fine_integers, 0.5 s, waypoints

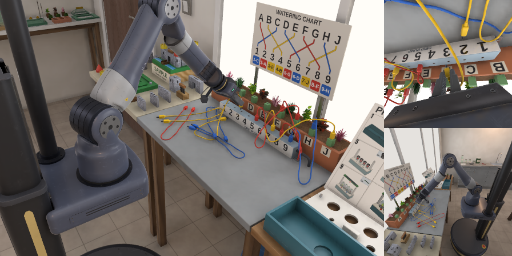R 669 96 918, 68 -15 -72, 1 98 -20, 12. Base. Camera -159 -787 1532, 48 70 -53, 83 -55 1
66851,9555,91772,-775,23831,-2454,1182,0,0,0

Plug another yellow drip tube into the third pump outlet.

67721,9509,91302,2359,23675,-978,0,-3,-5,-4
